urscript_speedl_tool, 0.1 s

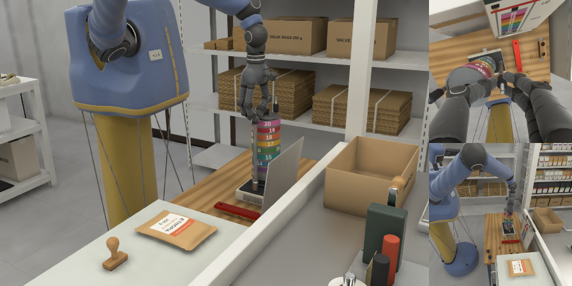R 123 454 1438, -1 100 0, -77 -1 -64, 7, tips 0 -17 176, 15 14 178, -15 13 178. Base. Camera 1556, -1 36 93, 100 4 0

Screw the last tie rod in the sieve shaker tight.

speedl(in_tool([0.000, 0.000, 0.000, 0.02, -0.07, 1.86]), a=5)
rq_move(255)
set_thumb([0.000, 0.000, 0.000])
set_index([0.000, 0.000, 0.000])
set_middle([0.000, 0.000, 0.000])
set_base([0.000, 0.000, 0.00])
